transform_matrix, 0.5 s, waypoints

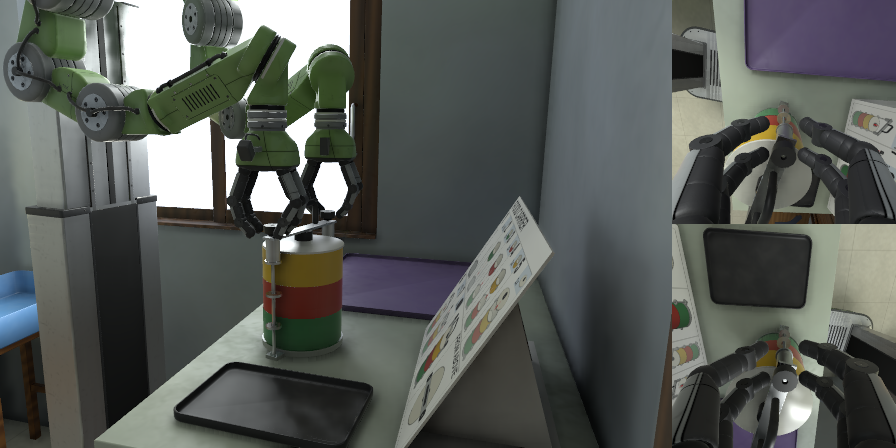R 463 -192 226, -1 0 -100, -98 -18 1, 30, tips 19 -23 147, 18 23 147, -18 23 147, -18 -23 147. L 477 9 227, 0 0 -100, 98 18 0, 29, tips 18 23 147, 18 -23 146, -18 -23 146, -18 23 147. Base. Camera 878 -874 384, -40 90 -19, 91 40 1
right matrix: 0.178 -0.984 -0.006 0.463 -0.984 -0.179 0.001 -0.192 -0.002 0.005 -1.000 0.226; gripper: 0.030; thumb: 0.019 -0.023 0.147; index: 0.018 0.023 0.147; middle: -0.018 0.023 0.147; ring: -0.018 -0.023 0.147
left matrix: -0.180 0.984 0.004 0.477 0.984 0.180 -0.003 0.009 -0.004 0.003 -1.000 0.227; gripper: 0.029; thumb: 0.018 0.023 0.147; index: 0.018 -0.023 0.146; middle: -0.018 -0.023 0.146; ring: -0.018 0.023 0.147
base: 0.000 0.000 0.000

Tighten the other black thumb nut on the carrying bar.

right matrix: 0.812 -0.583 -0.005 0.474 -0.583 -0.812 0.001 -0.185 -0.004 0.002 -1.000 0.226; gripper: 0.008; thumb: 0.019 -0.013 0.143; index: 0.018 0.009 0.143; middle: -0.018 0.009 0.142; ring: -0.018 -0.008 0.142
left matrix: -0.811 0.586 -0.002 0.466 0.586 0.811 0.000 0.002 0.002 -0.001 -1.000 0.227; gripper: 0.014; thumb: 0.018 0.015 0.147; index: 0.018 -0.015 0.147; middle: -0.018 -0.016 0.147; ring: -0.018 0.016 0.147
